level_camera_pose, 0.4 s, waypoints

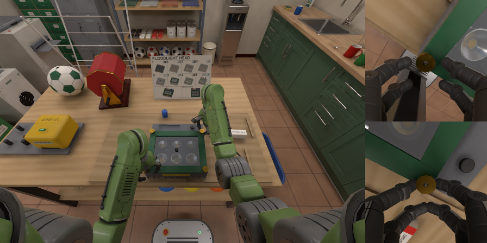R 121 657 463, 0 100 0, -51 0 86, 21, tips 18 -18 147, 18 19 147, -18 6 143, -18 -3 142. L -154 653 233, 0 100 0, 83 0 56, 40, tips 19 28 146, 18 -28 147, -18 -28 146, -18 28 146. Base. Head 0 52. Camera 777, 0 79 62, 100 0 0
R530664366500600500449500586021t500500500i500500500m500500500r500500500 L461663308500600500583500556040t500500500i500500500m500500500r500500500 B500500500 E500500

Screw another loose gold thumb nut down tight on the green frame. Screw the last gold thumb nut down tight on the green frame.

R531664364500600500495500600006t500533482i500456472m500469479r500530478
